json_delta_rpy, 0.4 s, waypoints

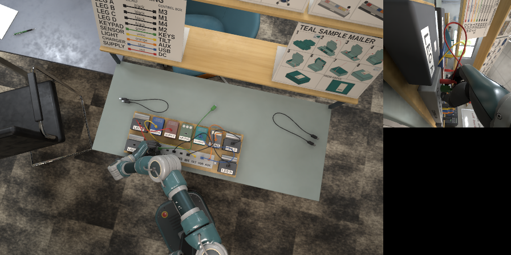R 502 -126 929, -38 -74 -56, 79 -57 22, 8, tips 14 31 124, 15 64 125, 6 44 72, -10 41 62, -22 40 56. Base. Camera 338 -241 2155, 15 -7 -99, -45 -89 -1

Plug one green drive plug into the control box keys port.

{"arm": {"position": {"x": 18.3, "y": 26.2, "z": 32.9}, "rotation": {"roll": 0.9, "pitch": 1.6, "yaw": 0.2}, "grip": 0.12, "thumb": {"thumb_x": 1.0, "thumb_y": -3.0, "thumb_z": 1.0}, "index": {"index_x": -0.3, "index_y": 1.7, "index_z": 0.0}, "middle": {"middle_x": 0.0, "middle_y": 0.1, "middle_z": 3.9}, "ring": {"ring_x": 0.0, "ring_y": 0.0, "ring_z": 3.1}, "little": {"little_x": 0.0, "little_y": 0.1, "little_z": 2.6}}, "base": {"forward": 0.3, "left": -0.2, "turn_left": 0.0}}
